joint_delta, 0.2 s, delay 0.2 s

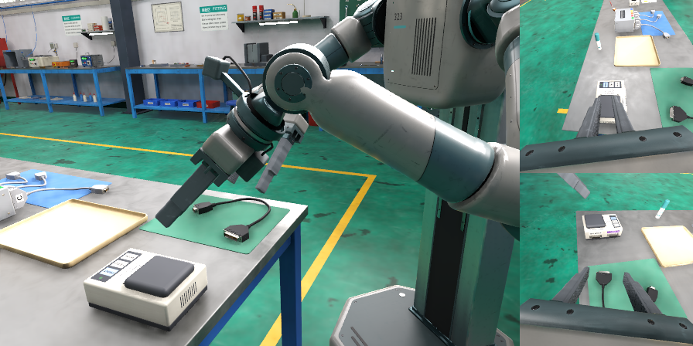R joints 56 16 -74 122 -157 91 60, 583 81 116, 62 33 -71, 47 -88 0, 78. L joints 44 41 -25 99 -120 75 -4, 752 289 170, 59 -39 -71, -55 -83 0, 25. Torso joints 728. Camera 783 807 402, -28 -90 -34, -95 32 -4

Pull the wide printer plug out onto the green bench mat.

done
